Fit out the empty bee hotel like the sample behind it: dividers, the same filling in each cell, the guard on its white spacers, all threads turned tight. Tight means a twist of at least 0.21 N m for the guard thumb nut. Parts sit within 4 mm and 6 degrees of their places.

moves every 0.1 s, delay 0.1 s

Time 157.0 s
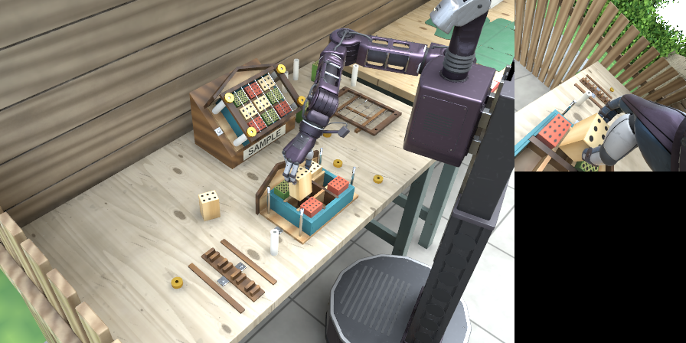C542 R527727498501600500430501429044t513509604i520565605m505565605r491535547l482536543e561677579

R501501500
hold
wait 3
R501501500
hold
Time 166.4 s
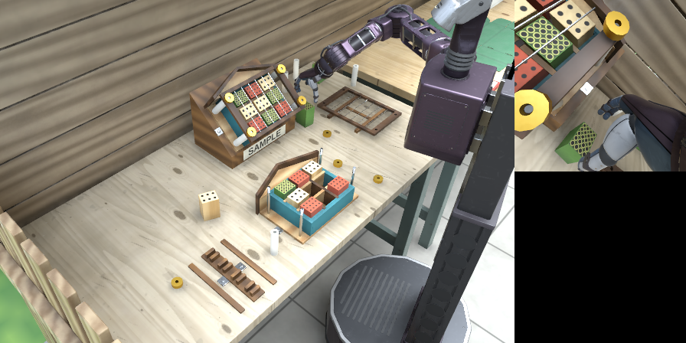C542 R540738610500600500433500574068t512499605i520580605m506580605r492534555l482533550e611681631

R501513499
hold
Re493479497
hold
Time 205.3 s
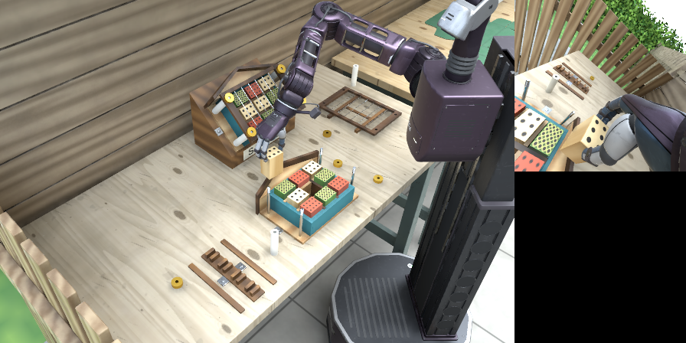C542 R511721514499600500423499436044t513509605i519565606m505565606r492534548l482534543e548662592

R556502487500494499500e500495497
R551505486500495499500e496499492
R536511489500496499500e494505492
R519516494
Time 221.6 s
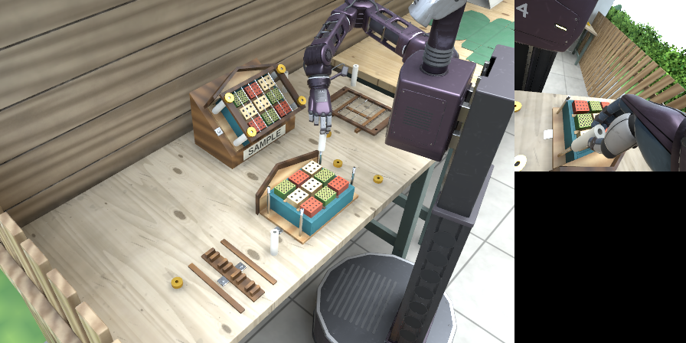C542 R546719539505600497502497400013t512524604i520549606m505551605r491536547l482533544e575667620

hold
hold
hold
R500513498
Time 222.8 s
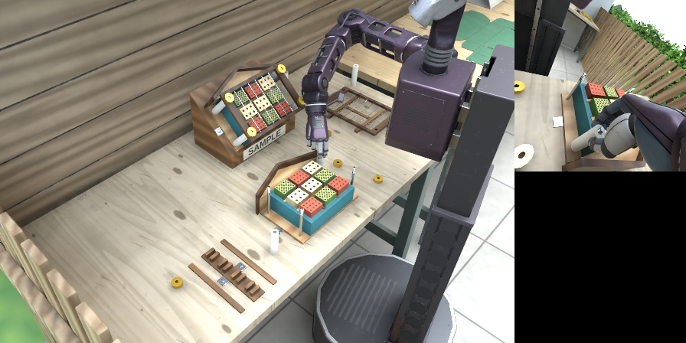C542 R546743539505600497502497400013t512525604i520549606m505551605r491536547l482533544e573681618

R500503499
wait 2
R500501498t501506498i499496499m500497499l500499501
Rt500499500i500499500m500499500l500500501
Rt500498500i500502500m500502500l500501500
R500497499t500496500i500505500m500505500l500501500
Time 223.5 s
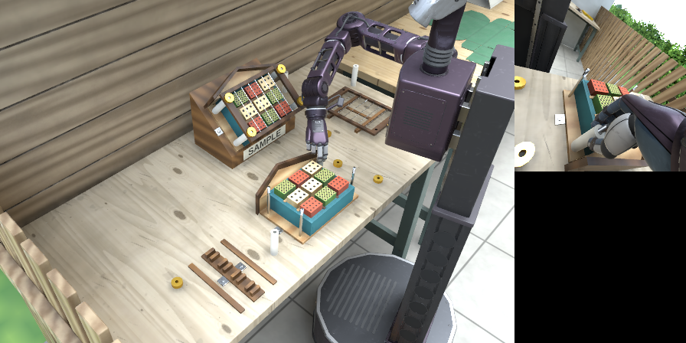C542 R546745539505600497502497400014t512523604i520550606m505551605r491536547l482533545e573682618

R501488499t500491500i501515499m500512500r500500501l500500501e501488502
R501477499t500486500i499517499m500516500r500500503l500500502
R500470499500502500500t500491500m500512500r500499504l500500503
R501469502500505500500t500496500i499506500r501497504
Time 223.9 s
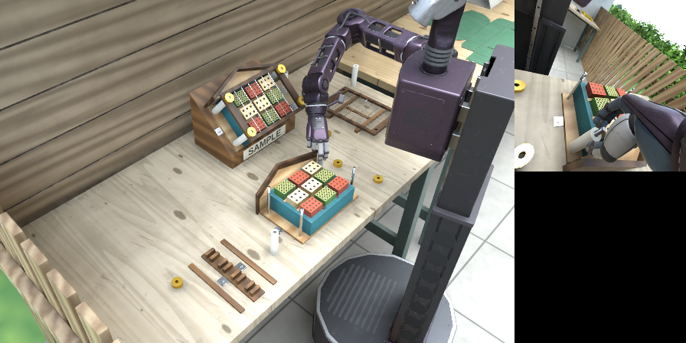C542 R546741539504600497502497400033t512515604i521562606m505561605r491536548l482534545e573679619

R505473512501511500500i500501500r500498505l500500502
R509479525501517500500
R514487539501520500500l500500501e548485528
R518494548500520500500l501500501e559492529
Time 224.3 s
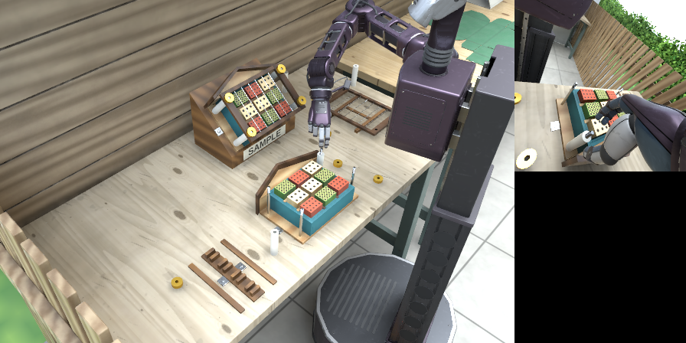C542 R547731543504600497492497400044t512511604i520568605m505567605r492533553l481534548e580671623

R519499552501519500500r500500501e564498526
R518501552501520500500e569503522
R518502552501520499500l500500501e570506516
R518501551501520499500e568507509
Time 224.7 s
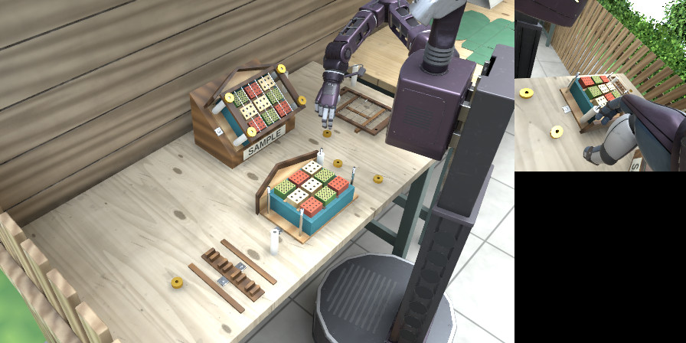C542 R555729565502600496461498408043t512511604i520567605m505568605r491534555l482534549e605669634

R518501552501520499500l500499501
R518501552502520500500
R518502553502520500500
R518501553502521500500
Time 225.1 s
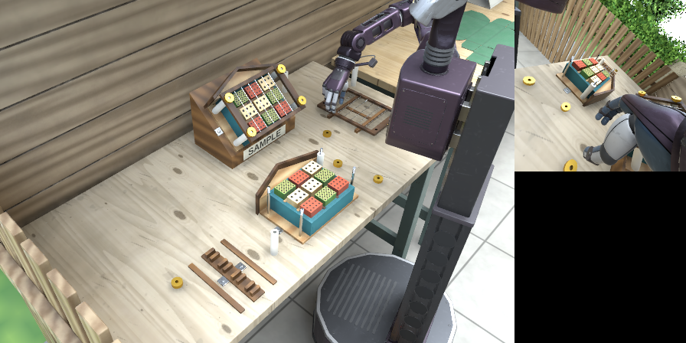C542 R562729585502600496438498422043t512511604i520567605m505568605r491534556l482533550e631673636

R517501552501520499500
R517501552501520499500
R517502552501520499500
R518501553501521500500
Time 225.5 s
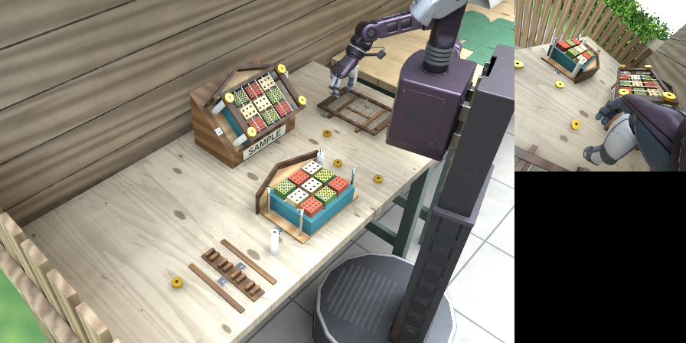C542 R569730606501600497418499442043t512511604i520567605m505568605r491534556l482533550e651678631

R518501552502521500500
R518501553502521500500e521508487
R517502552501520499500e515509490
R516501552501520499500
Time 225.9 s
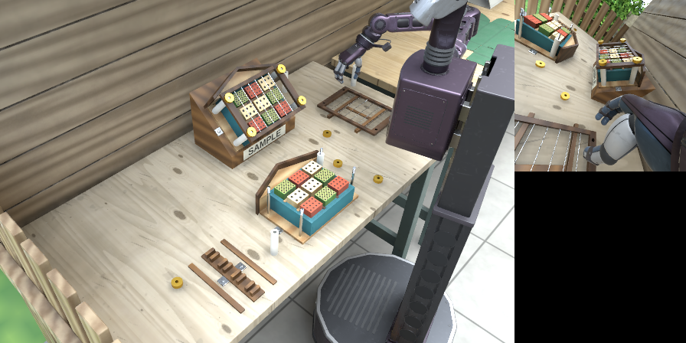C542 R576730625500600498406499465043t512511604i520567605m505568605r491534556l482533550e662681625

R517501553501520499500
R517501552502520500500
R517501553502520500500
R517502552502520500500
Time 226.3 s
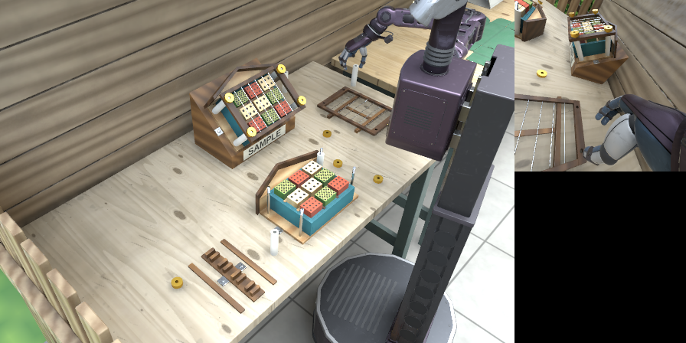C542 R584731649500600498400500495043t512511604i520567605m505568605r491534556l482533550e666682623

R515508548501519500500
R512514540501517500500
R508520525501511499500
R503520511
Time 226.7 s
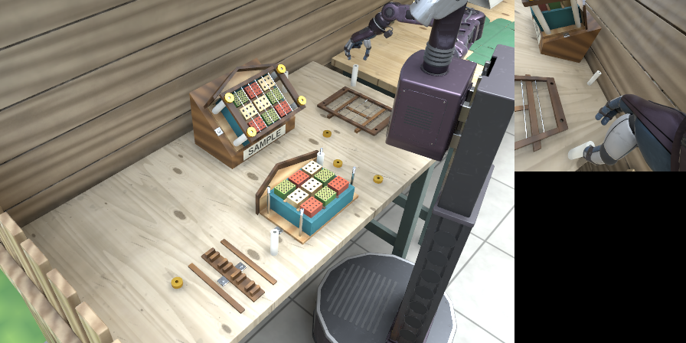C542 R590734668499600499402500520043t512511604i520567605m505568605r491534556l482533550e665682624

R500514502
R499506500501500500500
hold
R499499499
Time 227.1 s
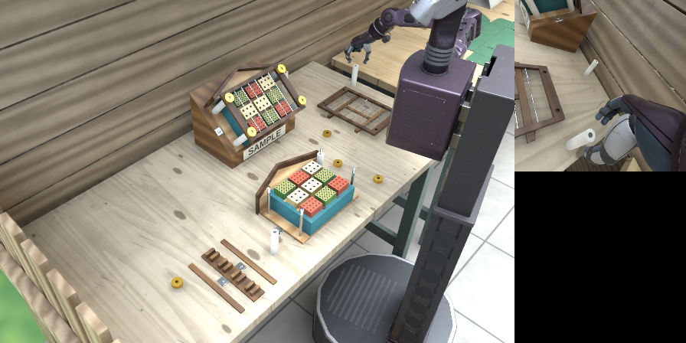C542 R592740671500600500403500524043t512511604i520567605m505568605r491534556l482533550e663682625

hold
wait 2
R498499498
hold
hold
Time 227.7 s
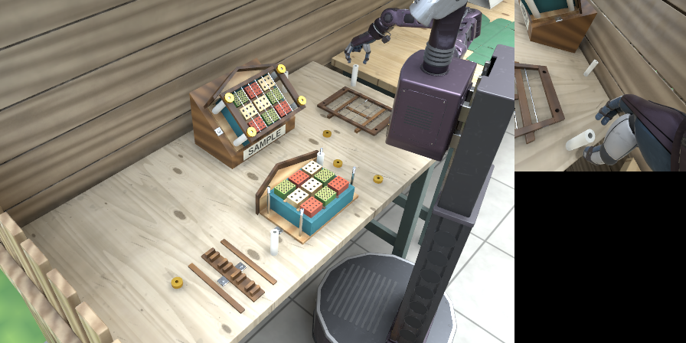C542 R591740671500600500403500524043t512511604i520567605m505568605r491534556l482533550e663682625

hold
R499490499
R500480499
R500473499
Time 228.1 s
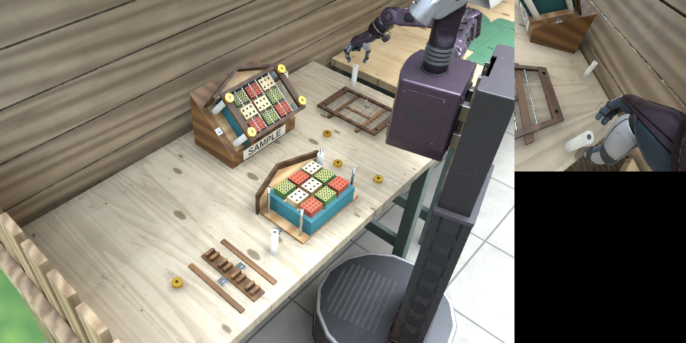C542 R591739671500600500403500524043t512511604i520567605m505568605r491534556l482533550e663681625

R500471499
R499464499
R499456499e499500500
R499449499e497499502
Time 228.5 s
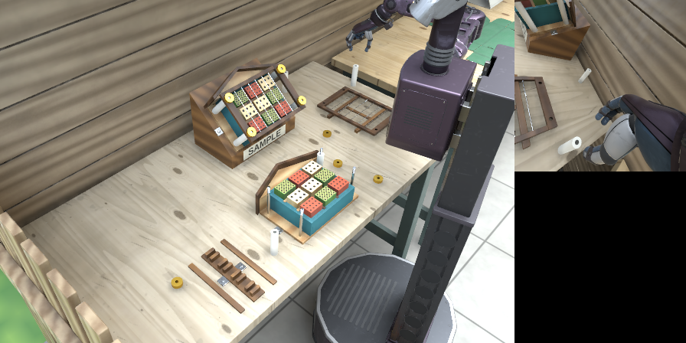C542 R591725671500600500403500524043t512511604i520567605m505568605r491534556l482533550e664681624

R499448499e494498503
R499457499
R499470499
R499486499
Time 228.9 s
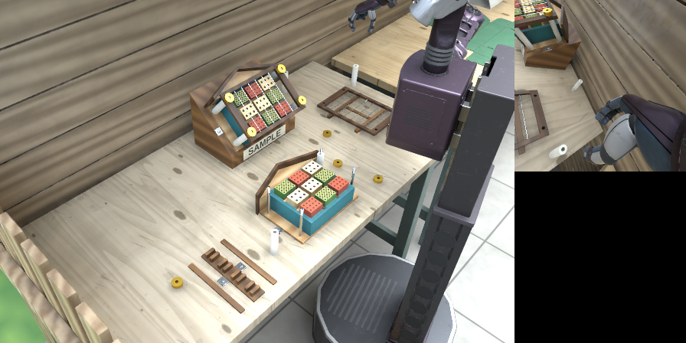C542 R591708671500600500403499524043t512511604i520567605m505568605r491534556l482533550e663680625

R499494499
hold
hold
hold
R497499498
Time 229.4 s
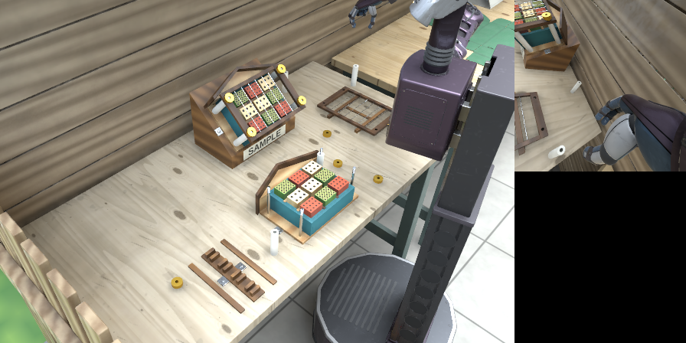C542 R591704671500600500403500524043t512511604i520567605m505568605r491534556l482533550e662680626

R485494495501499500500
R464486487502497501500
R441476476505495501500
R424467462507494501500
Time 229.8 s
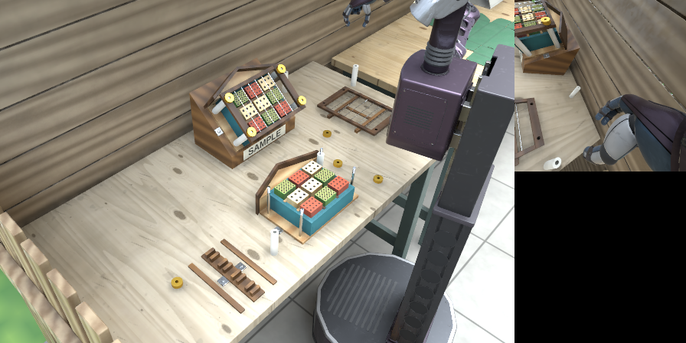C542 R582701668499600502402499522043t512511604i520567605m505568605r491534556l482533550e659678627

R417461449508493502500e452467515
R419459438510493503500e452457509
R431461434511493503500e455453502
R446468436510494503500e461458497
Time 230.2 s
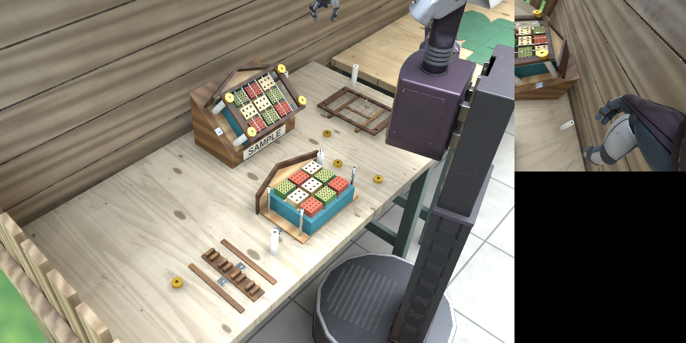C542 R551686648497599514401495512043t512511604i520567605m505568605r491534556l482533550e641665633

R460476443508494503500e468462493
R475485459506496502500e480474493
R488492477e490486496
R495497491501499501500e497496499
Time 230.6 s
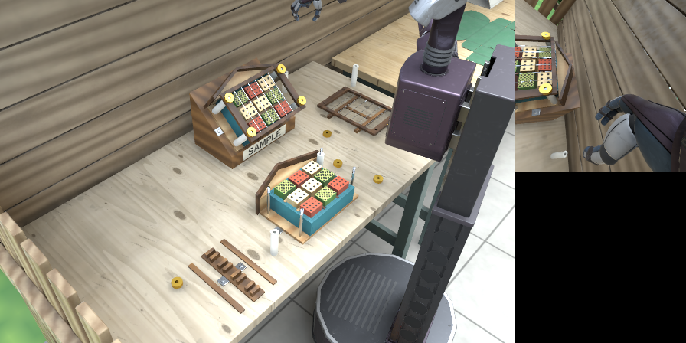C542 R536677629493597524401491505043t512511604i520567605m505568605r491534556l482533550e627650631

hold
hold
hold
R498511505499498499500
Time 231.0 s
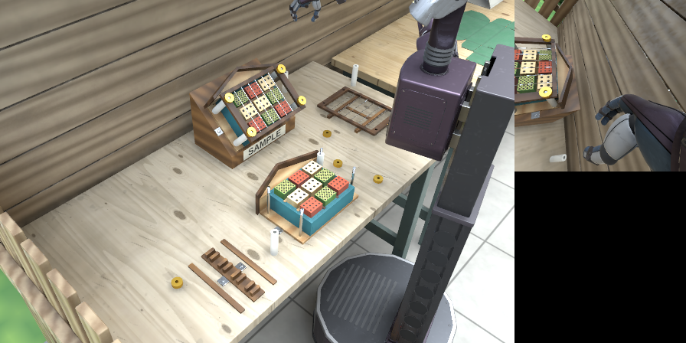C542 R535677628492597524401491505043t512511604i520567605m505568605r491534556l482533550e626649631

R495523513497496499500
R492538523495494498500
R490546528494492497500
R489551530494491497500
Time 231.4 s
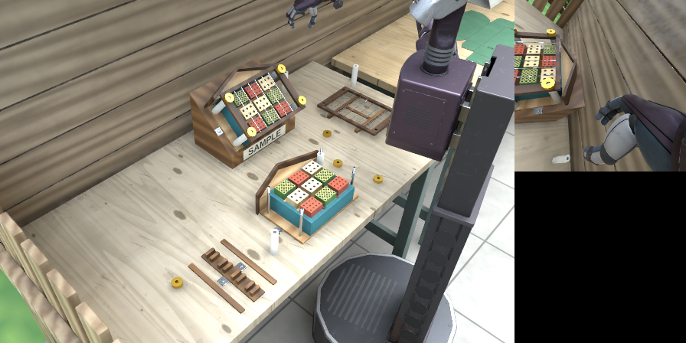C542 R533688634493598519400493499043t512511604i520567605m505568605r491534556l482533550e626653632

R488550529494491497500
R489550529494491497500
R489550530495491497500
R489551530495491497500
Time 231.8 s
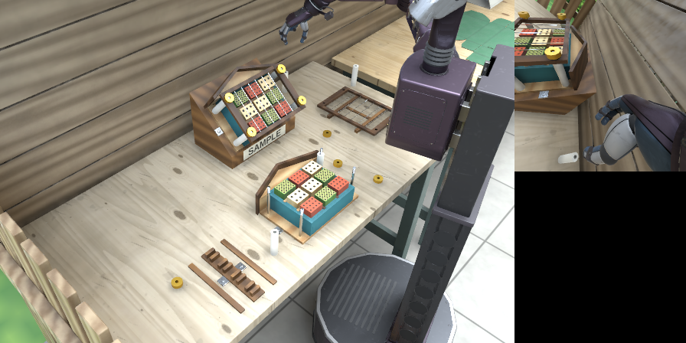C542 R529706645495599510401497488043t512511604i520567605m505568605r491534556l482533550e619662635

R489551529495491498500
R490552526495492498500
R492551521496493498500
R495542513
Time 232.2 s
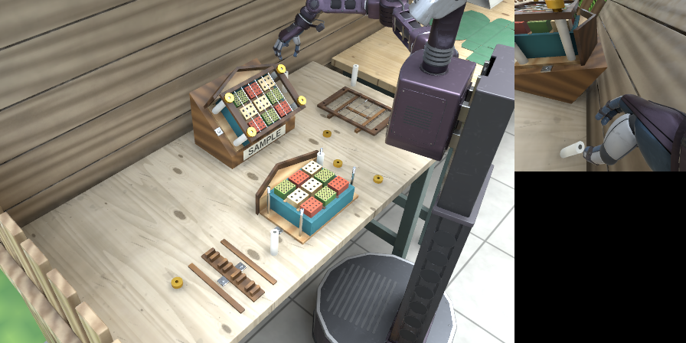C542 R525726656499600502403499476043t512511604i520567605m505568605r491534556l482533550e607674635

R498530505
R501515500501500500500
hold
hold
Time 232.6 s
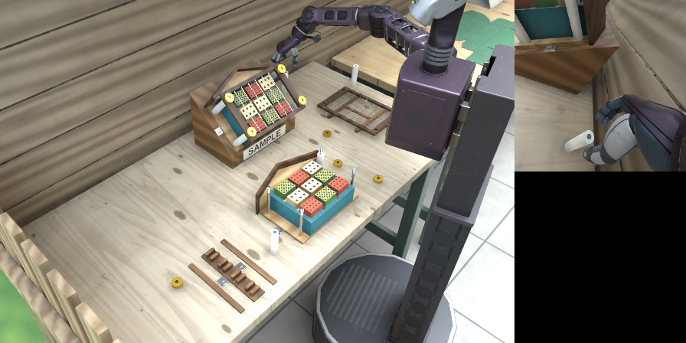C542 R524740660500600500404500473043t512511604i520567605m505568605r491534556l482533550e600683633

hold
R500499499
hold
R500503499t500505500i500495500m500495500
R500510499
R500516499t500505500i500495500m500495500
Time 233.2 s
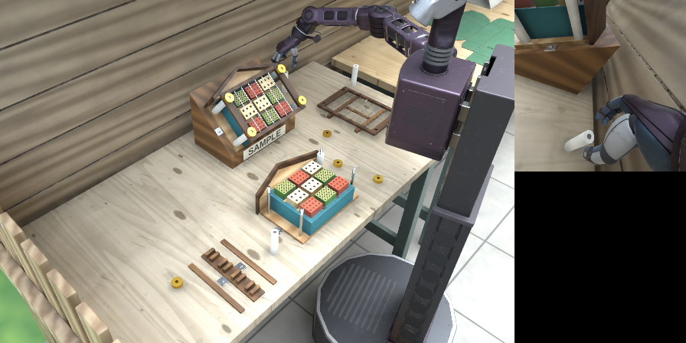C542 R524740660500600500404500473043t512511604i520567605m505568605r491534556l482533550e599683633

R501519499t500504500i500495500m500495500
R501514499t500504500i500495500m500495500
R501507499t500504500i500495500m500495500
Rt500504500i500495500m500495500
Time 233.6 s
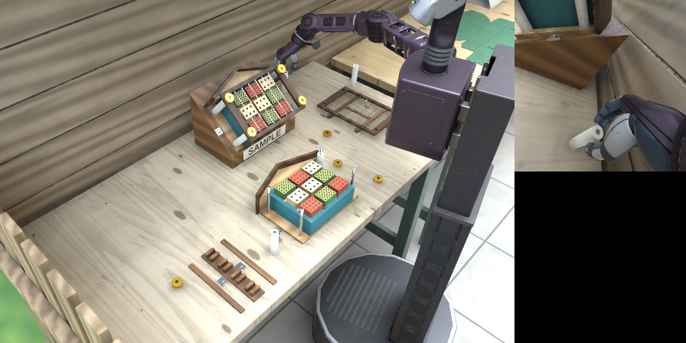C542 R524746660500600500404500473031t512517604i520561605m505561605r491534556l482533550e598687632

Rt500504500i500495500m500495500
Rt500504500i500495500m500495500
Rt500504500i500494500m500495500
Rt500504500i500494500m500495500
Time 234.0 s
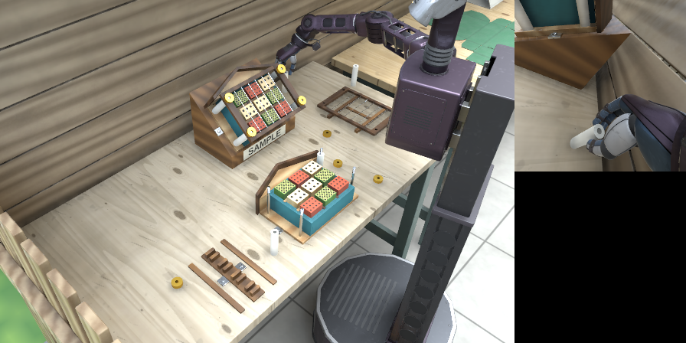C542 R524747660500600500404500473019t513522605i520554606m505554605r491534556l482533550e598688632

Rt500502500i500496500m500495500
Rt500500499i500500499m500495500
Rt501505499i499497499m500499499
R500493498t501510497i499495498m500498498r500500499l501500499
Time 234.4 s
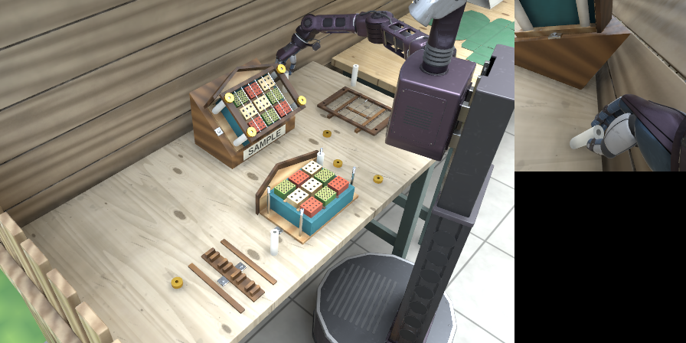C542 R524747660500600500404500473015t512522605i520551606m505549606r491534556l482533550e598687632

R500480498500499500500t501512498i499494499r500500497l501500498
R500463499m500497498
R501448499500498500500l501500498
R501440498500498500500i499493498r500500498l501500498
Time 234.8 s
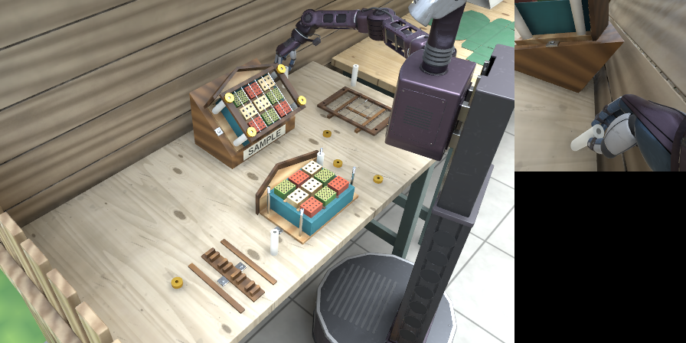C542 R524743660500600500404500472014t512524604i520551606m505550605r491533554l482533549e599684633

R501438498500498500500r500500498
R501439494500498500500t501510497m500496498r500500498l500500498
R503442486500497500500t501512496i498492497m500495498r500500498l500500498e507471499
R507450473500497499500r500500498
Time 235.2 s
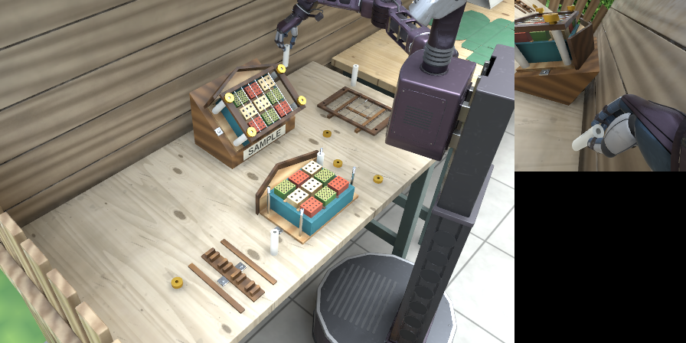C542 R524717660500600500405500469013t512524605i521550606m505550605r492533551l483533546e601674633

R512463458500497499500t502513496r500500498l500501498
R514477447500497500500r500501498
R515490441
R514497440499498500500
